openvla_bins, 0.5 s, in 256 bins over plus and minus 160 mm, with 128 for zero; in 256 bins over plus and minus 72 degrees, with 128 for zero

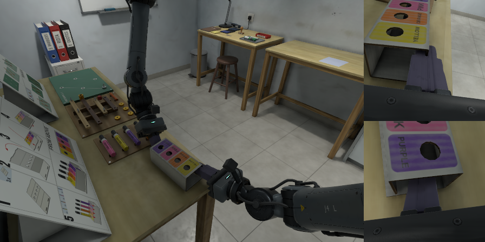R -75 112 722, 35 92 -20, -75 14 -65, 0. L 54 144 640, -66 -23 71, 73 -40 55, 2. Base. Camera 1332, -1 -81 -58

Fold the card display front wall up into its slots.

128 128 128 128 128 128 0 128 132 131 128 128 128 0 128 128 128
